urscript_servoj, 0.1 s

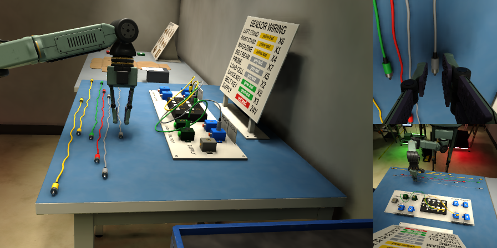R joints 63 109 -80 81 -81 106 -70, 749 -226 56, 0 -16 -99, 100 -1 0, 20. Torso joints 518. Base. Camera 715 -1257 397, 21 92 -32, 98 -19 9
servoj([1.0928, 1.9028, -1.3924, 1.4093, -1.4224, 1.8483, -1.2234])
rq_move(213)
set_torso([0.518])
set_base([0.000, 0.000, 0.0000])

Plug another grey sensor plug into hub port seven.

servoj([1.0959, 1.8932, -1.3985, 1.4200, -1.4279, 1.8390, -1.2168])
set_base([0.000, 0.000, -0.0001])
